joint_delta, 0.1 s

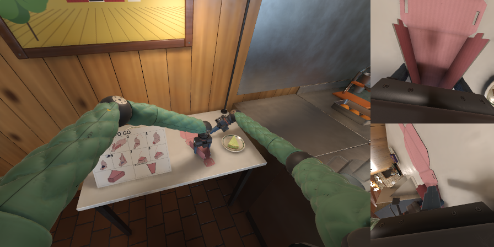R joints 43 36 -46 59 109 -81 0, 870 -316 54, -10 81 -57, -5 -58 -81, 0. L joints 81 -3 -122 70 91 -57 85, 752 -222 12, 0 0 -100, 17 -99 0, 86. Torso joints 905. Base. Camera 150 -19 821, 73 -11 -67, -15 -99 0

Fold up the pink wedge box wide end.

R520474489456490477476500 L524494477536446511570491 B500500500
